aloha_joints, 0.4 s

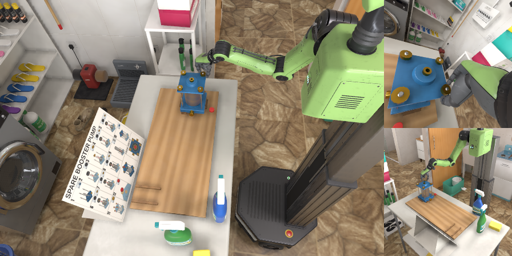R joints 10 22 104 -84 35, 519 -331 208, -1 -2 -100, 83 -56 0, 20, tips 15 23 124, 15 71 125, 7 44 74, -10 40 66. Torso joints 909. Base. Camera 340 591 1169, 15 -52 -84, -98 -18 -7
[0.176, 0.383, 1.816, -1.464, 0.619, 0.20, 0.015, 0.023, 0.124, 0.015, 0.071, 0.125, 0.007, 0.044, 0.074, -0.010, 0.040, 0.066, 0.909, 0.000, 0.000, 0.000]

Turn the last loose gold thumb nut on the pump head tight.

[0.185, 0.366, 1.813, -1.443, 0.362, 0.21, 0.015, 0.023, 0.124, 0.015, 0.071, 0.125, 0.007, 0.044, 0.074, -0.010, 0.040, 0.066, 0.909, 0.000, 0.000, 0.000]
